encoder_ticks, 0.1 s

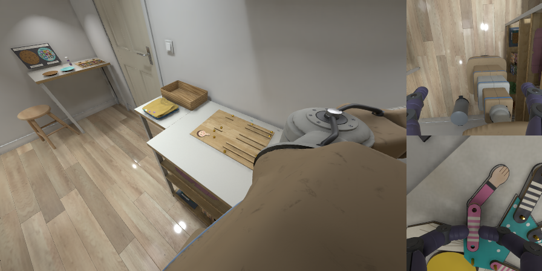R joints 83 132 -131 60 -50 26 -27, -193 -698 30, 0 0 -100, 61 79 0, 11, tips 0 -15 131, 0 13 131. L joints 155 0 -137 81 -58 70 -106, 384 142 410, 0 0 -100, 0 -100 0, 126, tips 0 75 146, 0 -74 147. Torso joints 512. Base. Head -50 45. Camera 69 -66 584, 45 -54 -71, -77 -64 0
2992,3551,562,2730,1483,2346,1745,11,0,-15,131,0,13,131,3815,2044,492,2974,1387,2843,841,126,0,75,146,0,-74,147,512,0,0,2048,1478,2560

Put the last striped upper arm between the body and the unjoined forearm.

3006,3548,548,2721,1488,2345,1743,0,0,-5,125,0,-2,123,3815,2044,492,2974,1387,2843,841,126,0,75,146,0,-74,147,512,0,0,2048,1480,2560
